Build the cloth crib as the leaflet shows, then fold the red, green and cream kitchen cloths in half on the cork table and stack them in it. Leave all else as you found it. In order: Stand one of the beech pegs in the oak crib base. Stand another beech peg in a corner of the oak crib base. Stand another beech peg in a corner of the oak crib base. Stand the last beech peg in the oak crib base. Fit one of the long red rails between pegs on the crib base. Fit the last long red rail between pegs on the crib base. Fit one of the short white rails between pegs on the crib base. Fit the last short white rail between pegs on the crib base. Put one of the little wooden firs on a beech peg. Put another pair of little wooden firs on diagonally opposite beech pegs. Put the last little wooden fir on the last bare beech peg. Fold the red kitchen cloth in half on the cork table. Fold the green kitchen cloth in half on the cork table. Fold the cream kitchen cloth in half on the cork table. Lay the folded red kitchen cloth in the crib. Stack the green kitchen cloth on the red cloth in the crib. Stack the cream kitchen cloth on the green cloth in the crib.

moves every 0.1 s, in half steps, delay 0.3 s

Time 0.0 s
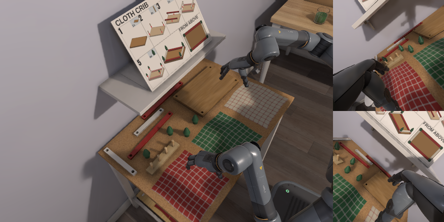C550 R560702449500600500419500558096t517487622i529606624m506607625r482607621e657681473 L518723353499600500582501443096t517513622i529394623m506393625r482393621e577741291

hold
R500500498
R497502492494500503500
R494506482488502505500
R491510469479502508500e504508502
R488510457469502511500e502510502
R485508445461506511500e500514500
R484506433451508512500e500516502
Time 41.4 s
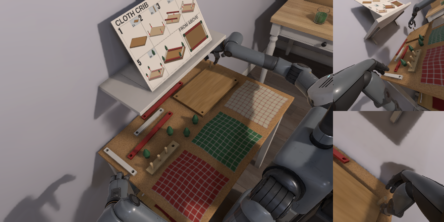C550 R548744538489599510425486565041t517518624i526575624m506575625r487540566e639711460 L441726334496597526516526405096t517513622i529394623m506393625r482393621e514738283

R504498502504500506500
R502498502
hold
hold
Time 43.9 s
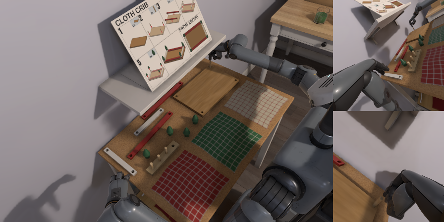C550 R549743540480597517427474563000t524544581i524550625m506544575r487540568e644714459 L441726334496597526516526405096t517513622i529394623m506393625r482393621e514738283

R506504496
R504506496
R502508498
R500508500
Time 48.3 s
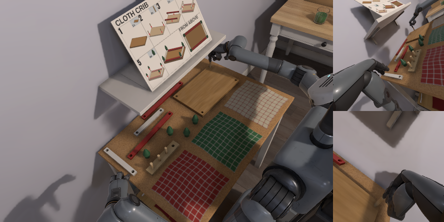C550 R548745540480597517427474563000t523544581i523547624m506544575r487540567e644714459 L441726334496597526516526405096t517513622i529394623m506393625r482393621e514737283

R500514500
R502518502
R502520502
R500524502
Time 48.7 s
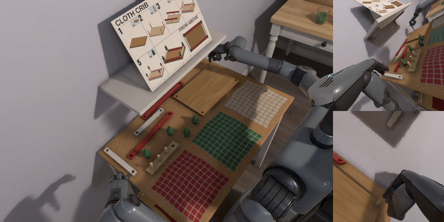C550 R548745540480596517427473563000t523544581i523547624m506544575r487540567e644714459 L441726334496596526516526405096t517513622i529394623m506393625r482393621e514737283

R500526502
R502528500
Ri500501500
R502528502
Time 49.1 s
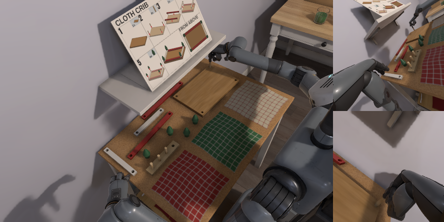C550 R548746540479596518427473563000t523543581i523546624m506544575r487540567e644715459 L441726334496596526516526405096t517513622i529394623m506393625r482393621e514737283

hold
Ri500502501
hold
hold
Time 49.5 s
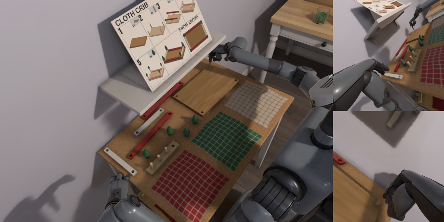C550 R548746540479596518427472563000t523543581i523546623m506544575r487540567e644715459 L441726334496596526516526405096t517513622i529394623m506393625r482393621e514737283

R500530502
R500532502
R500534502
R502536502
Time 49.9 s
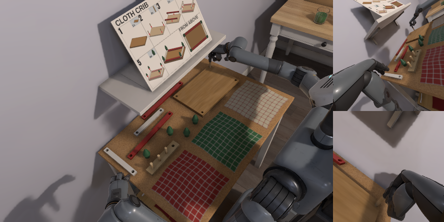C550 R548746540479596518427472563000t523544581i524548624m506544575r487540567e644715459 L441726334496596526516526405096t517513622i529394623m506393625r482393621e514737283

R502540502
R502544502i500501500
R502548502
R502552502i500501500
R500556502i500502501
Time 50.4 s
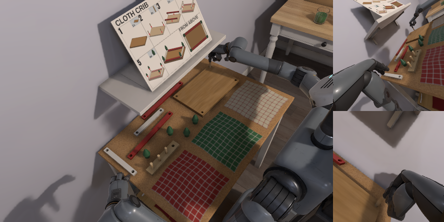C550 R548746540478596518428471563000t523544581i523547624m506544575r487540567e644715458 L441726334496596526516527405096t517513622i529394623m506393625r482393621e514737283

R502560502
R502564502
R502566504
R502568504
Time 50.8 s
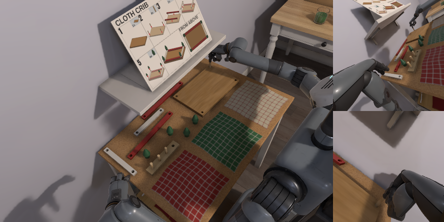C550 R548746540478596519428471563000t523543581i523546623m506544575r487540567e643715458 L442726333496596526516527405096t517513622i529394623m506393625r482393621e514737283

hold
hold
R502564504
R502560504
R502552504
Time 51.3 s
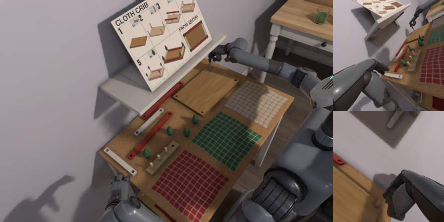C550 R548746540477595519428470562000t523543581i523547624m506544575r487540567e643716458 L442726333496596527516527405096t517513622i529394623m506393625r482393621e514737283

R502544502
R502532502
R502520502
R500508502
R500496502
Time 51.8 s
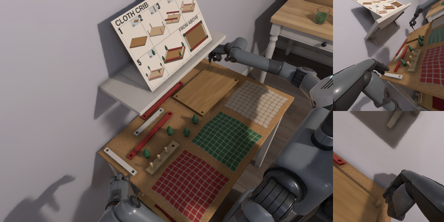C550 R548746539478596519428471563000t523544581i523547624m506544575r487540567e644715458 L441726333496596526516527405096t517513622i529394623m506393625r482393621e514737283

R500488502
R500482500i500499500
R500482500
R500488500
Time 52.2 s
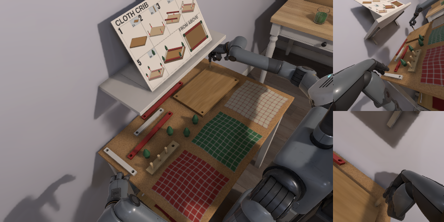C550 R548745540480596517427474563000t523544581i524548624m506544575r487540567e644714459 L441726334496597526516526405096t517513622i529394623m506393625r482393621e514737283

R500494500
hold
hold
hold
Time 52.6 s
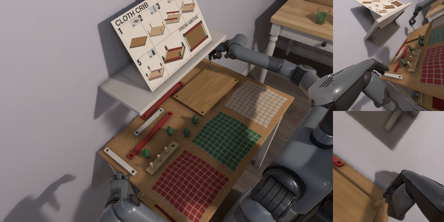C550 R548742540480597517427474563000t523544581i524547624m506544575r487540567e644713459 L441726334496597526516526405096t517513622i529394623m506393625r482393621e514737283

Rt500501502i500503501m500500501
Rt499498517i502517504m500501511
Rt496481538i503532505m500515534
Rt495457539i505548500m500537545
Rt495448523m500557535
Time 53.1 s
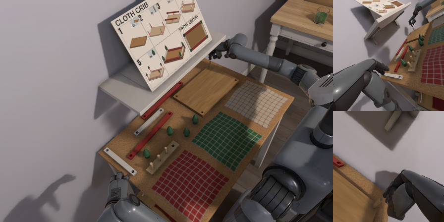C550 R548742540480597517427474563000t523544582i524549625m506544576r487540567e644713459 L441726334496597526516526405096t517513622i529394623m506393625r482393621e514737283

Ri503526495m500543516
Rt499482498m500526501
Rt500492498m500512499
Rt500496499
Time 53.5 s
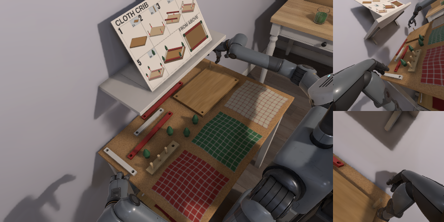C550 R548742540480597517427474563077t518499624i528598626m506589625r487540567e644713459 L441726334496597526516526405096t517513622i529394623m506393625r482393621e514737283

Rt500501500i500499500m500499500
Rt500511502i499494501m500491500
R500502500498500498500i499489500m500488500
R498502498496500496500t500513501i499491499m500488500
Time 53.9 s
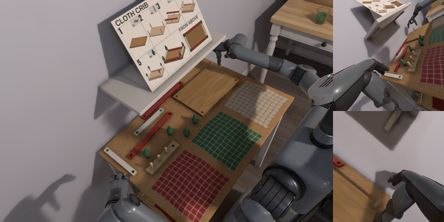C550 R548742540480597517427474563096t517488622i529604624m506606625r487540567e644713459 L441726334496597526516526405096t517513622i529394623m506393625r482393621e514737283

R496502498496500494500t500511500m500488500
R498506498495500492500t500510500i499494499m500488500
R498508498493500491500t499511500i499489500m500488500
R496506498493500491500t499511500i499487500m500488500
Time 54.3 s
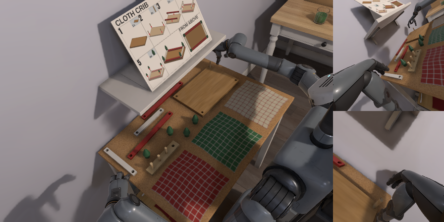C550 R548742539483597515427477564071t517503624i528591625m506591625r487540567e642712460 L441726334496597526516526405096t517513622i529394623m506393625r482393621e514737283

R496506498491500491500t500510500i499488500m500489500
R496506496491500491500t500509500i500495500m500495500
R496506496493500491500t500502500i500495500m500497500
R496510498493500493500t500503500
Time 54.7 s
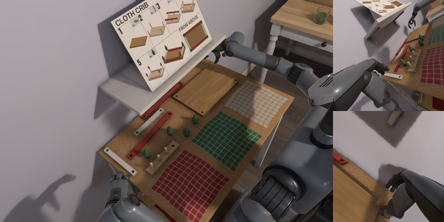C550 R548744539488599510426484565047t516514624i526579625m506577625r487540567e639711460 L441726334496597526516526405096t517513622i529394623m506393625r482393621e514737283

R498514498494500495500t500502499m500497500
R498518498496500496500t501509498i500496499m500495499r500500498
R500520500t500501500i500499500m500499500r500501500
R500518500m500502500
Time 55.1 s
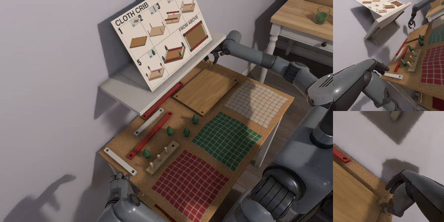C550 R547745538494600504425493566036t517520624i526573625m506573625r487540567e635709461 L441726334496597526516526405096t517513622i529394623m506393625r482393621e514737283

R500516500r500500501
R500510500
hold
hold
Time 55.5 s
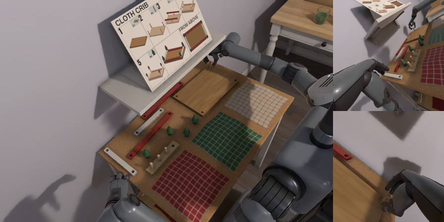C550 R547749538495600503425495566032t517522624i526572625m506571624r487541567e633710461 L441726334496597526516526405096t517513622i529394623m506393625r482393621e514737283

Rt500502500
Rt500506500i500495500m500495500
hold
Rt500505500i500495500m500495500
Rt500504500i500495500m500495500
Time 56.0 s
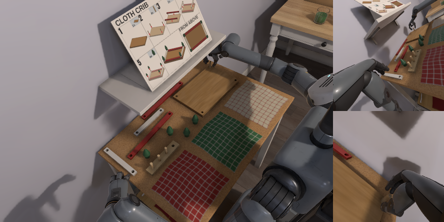C550 R547750538495600503425494566031t517524624i526571625m506571624r487540567e633711460 L441726334496597526516526405096t517513622i529394623m506393625r482393621e514737283

Rt500504500i500495500m500495500
Rt500505500i500495500m500495500
Rt500505500i500495500m500495500
Rt500505500i500495500m500495500
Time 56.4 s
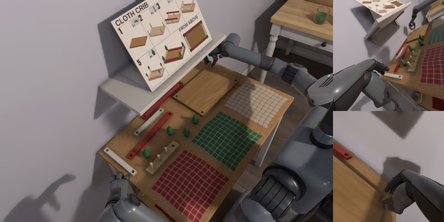C550 R547750538495600503425494566019t517529624i525565625m506565624r487540567e633711460 L441726334496597526516526405096t517513622i529394623m506393625r482393621e514737283

Rt500505500i500495500m500495500
Rt500505500i499495500m500495500
Rt500500499i499494500m500497500
Rt500505498i500498499m500498499
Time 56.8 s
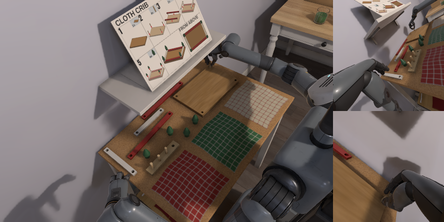C550 R547750538495600503425494566006t517535624i524558625m506559625r487540567e633711460 L441726334496597526516526405096t517513622i529394623m506393625r482393621e514737283

Rt501513495i500495497m500495497r500500498
Rt502521493i500493497m500493496r500500497
Rt502520493i499492497m500491496r500500497
Rm500490495r500500497
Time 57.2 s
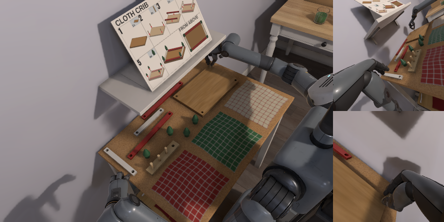C550 R547750538495600503425494566004t517535624i524555625m506557625r487540567e633711460 L441726334496597526516526405096t517513622i529394623m506393625r482393621e514737283

Rr500500497
Rr500500497
Rr500500497
hold
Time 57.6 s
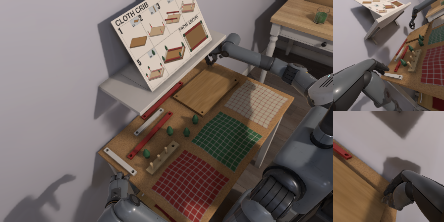C550 R547750538495600503425494566001t517539623i524554624m506557625r487540563e633711460 L441726334496597526516526405096t517513622i529394623m506393625r482393621e514737283

R500498500r500501497
R500496500
R500494500
Rr500501499
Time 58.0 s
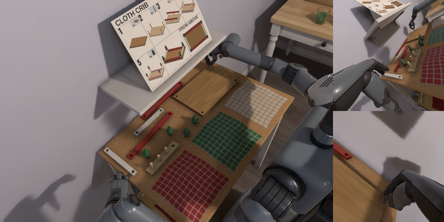C550 R547750538495600503425494566001t517538623i524554624m506557625r487540559e633711460 L441726334496597526516526405096t517513622i529394623m506393625r482393621e514737283

R500494500
R500498500500500498500
hold
hold
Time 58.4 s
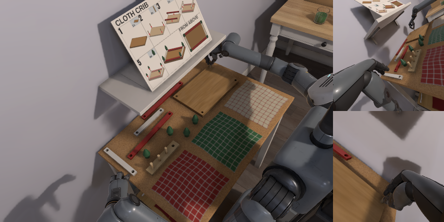C550 R547749538495600503425494566001t517539623i524554624m506557625r487542557e633710460 L441726334496597526516526405096t517513622i529394623m506393625r482393621e514737283

R500504500
R500506500
R500508500
R500510500
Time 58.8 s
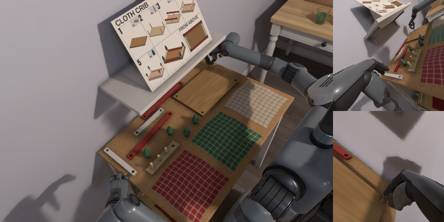C550 R547749538496600503425495566001t517539623i524554624m506557625r487542557e633710461 L441726334496597526516526405096t517513622i529394623m506393625r482393621e514737283

R500510500
hold
hold
Rt501513496i500495498m500493497r500501500
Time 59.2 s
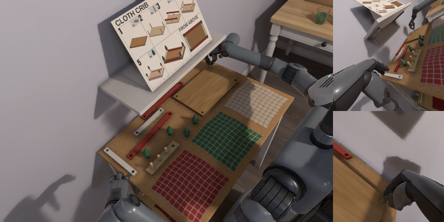C550 R547750538496600503425495566001t517539623i524554624m506557625r487542557e633710460 L441726334496596526516526405096t517513622i529394623m506393625r482393621e514737283

Rt500504499i500498499m500498499r500501500
Rt500499500i500501500m500501500r500499500
Rt500499500i500502500m500501500r500499500
Rt500499500i500502500m500502500
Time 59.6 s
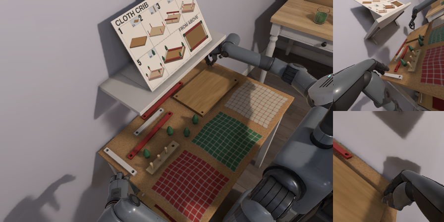C550 R547750538496600503425495566001t517538623i524554624m506557625r486543557e633711460 L441726334496596526516526405096t517513622i529394623m506393625r482393621e514737283

Rt500498500i500503500m500502500
Rt500494499i501507500m500506499r500500502
Rt500487499i501512500m500511499r500499505
Rt500484500i502516501m500515500r500499505
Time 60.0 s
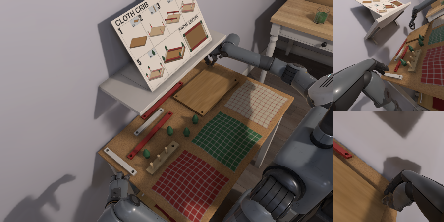C550 R547751538496600503425495566006t517535624i524557624m506560625r487542557e633711460 L441726334496597526516526405096t517513622i529394623m506393625r482393621e514737283

Rt500486500i501514500m500512500r500499506
Rr500499505
Rt500497500
Rr500500502
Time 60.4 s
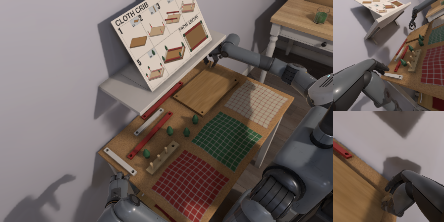C550 R547751538496600503425495566034t517522623i526571625m506573624r487541562e633711460 L441726334496597526516526405096t517513622i529394623m506393625r482393621e514737283

hold
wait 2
R500486500
R502472498
R503462488
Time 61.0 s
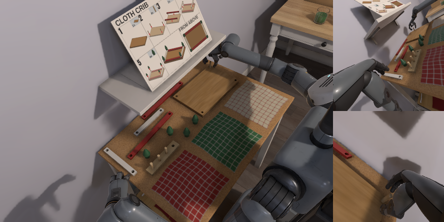C550 R547751538496600503425495566044t517517623i526577624m506577624r487540567e633711460 L441726334496597526516526405096t517513622i529394623m506393625r482393621e514737283

R506460471500498500500
R511468445500496500500e552496502
R517478422500496500500e570502496
R520486406500496500500e574504492
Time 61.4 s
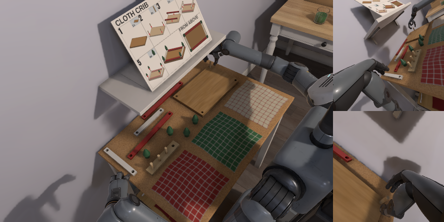C550 R547745536496600503425495566044t517517623i526577624m506577624r487540567e634709461 L441726334496597526516526405096t517513622i529394623m506393625r482393621e514737283

R518488402498496500500
R514492400498494500500
R504492403498494500500
R486494405498492498500
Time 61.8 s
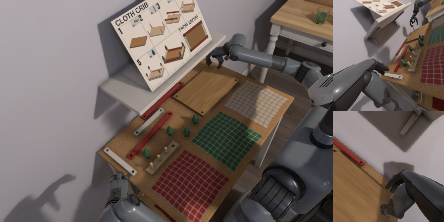C550 R551740520496600504423494563044t517517623i526577624m506577624r487540567e647710460 L441726334496597526516526405096t517513622i529394623m506393625r482393621e514737283

R470494406498492498500
R460496407498492498500
R456496407500490500500
R454496410500490500500
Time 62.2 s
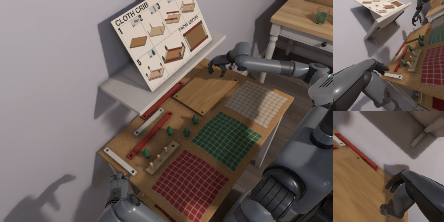C550 R549738496496600504420494559044t517517623i526577624m506577624r487540567e656711458 L441726334496597526516526405096t517513622i529394623m506393625r482393621e514737283

R454494410498490500500
R456494409498492500500
R456496409500492500500
R456496409500490500500
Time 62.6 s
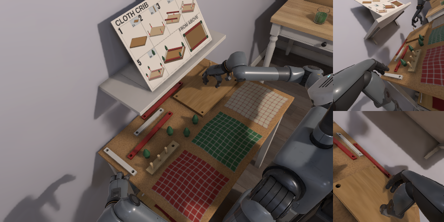C550 R539737477495600503416494553044t517517623i526577624m506577624r487540567e649715458 L441726334496597526516526405096t517513622i529394623m506393625r482393621e514737283

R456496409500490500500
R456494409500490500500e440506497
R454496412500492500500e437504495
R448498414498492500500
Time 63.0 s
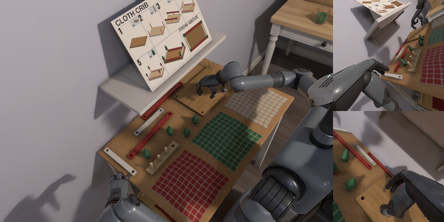C550 R529736457495600503412494548044t517517623i526577624m506577624r487540567e638718458 L441726334496597526516526405096t517513622i529394623m506393625r482393621e514737283

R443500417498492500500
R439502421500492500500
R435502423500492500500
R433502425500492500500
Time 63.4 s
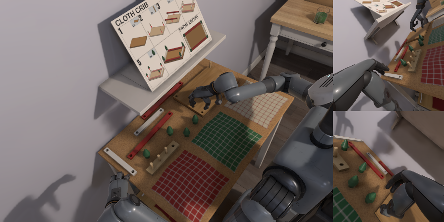C550 R518736439495600502410495543044t517517623i526577624m506577624r487540567e624719456 L441726334496597526516526405096t517513622i529394623m506393625r482393621e514737283

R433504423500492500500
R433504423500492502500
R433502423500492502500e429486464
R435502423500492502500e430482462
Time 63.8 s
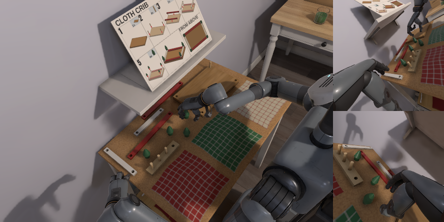C550 R504737423496600502407495537044t517517623i526577624m506577624r487540567e606719450 L441726334496597526516526405096t517513622i529394623m506393625r482393621e514737283

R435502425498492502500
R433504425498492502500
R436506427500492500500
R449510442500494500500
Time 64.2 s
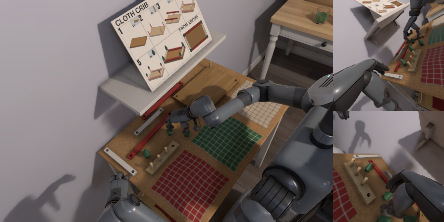C550 R491737408495600502406495533044t517517623i526577624m506577624r487540567e594717444 L441726334496597526516526405096t517513622i529394623m506393625r482393621e514737283

R464518459
R482524479
R494526495
R500518500500498502500
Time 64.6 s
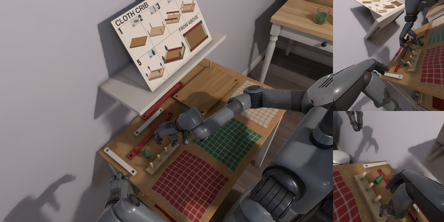C550 R479739394496600502404496528044t517517623i526577624m506577624r487540567e582714432 L441726334496597526516526405096t517513622i529394623m506393625r482393621e514737283

hold
hold
R500506500
R500514502
